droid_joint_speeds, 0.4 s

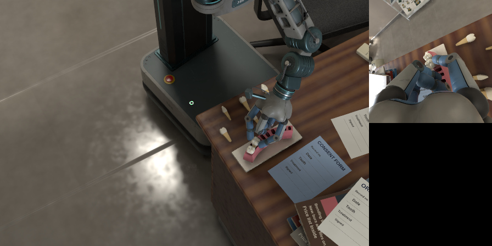R joints 56 -64 46 103 44 22 -114, 575 -296 87, 13 -63 -76, -16 74 -65, 0, tips 0 22 128, 19 0 159, 0 -18 96, -19 0 159. Torso joints 576. Base. Camera 1132 -944 1737, -39 27 -88, 62 78 -3

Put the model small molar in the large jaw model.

[-0.01, 0.02, 0.09, -0.01, -0.02, -0.06, 0.05, 1.00, 0.000, 0.000, 0.000, 0.000, 0.000, 0.000, 0.000, 0.000, 0.000, 0.000, 0.000, 0.000, 0.000, 0.000, 0.000, 0.000]
